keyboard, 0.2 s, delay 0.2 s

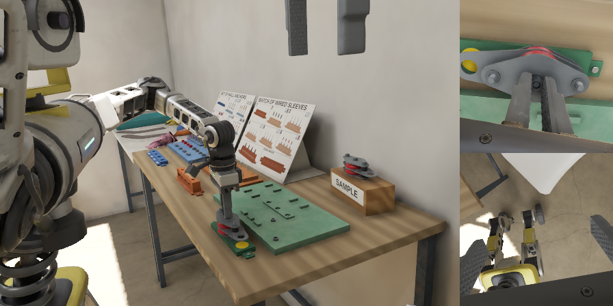R 88 -2 362, 0 100 0, 18 0 -98, 110. L -42 398 849, 0 100 0, -29 -1 96, 12. Base. Camera 1308, -2 27 96, 100 9 0

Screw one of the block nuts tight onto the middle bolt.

L> e25 x12
